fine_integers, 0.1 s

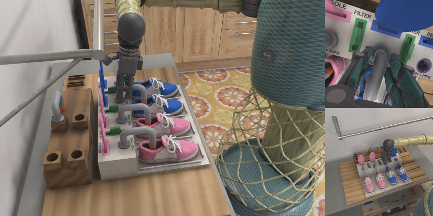R 698 -148 135, 17 -6 -98, -33 -95 1, 36. Base. Camera 971 645 721, -37 -69 -63, -88 47 0
69799,-14805,13518,30509,-5099,2803,3556,0,0,0

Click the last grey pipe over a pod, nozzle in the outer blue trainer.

69757,-14875,15333,30509,-5093,2795,3556,4,0,2
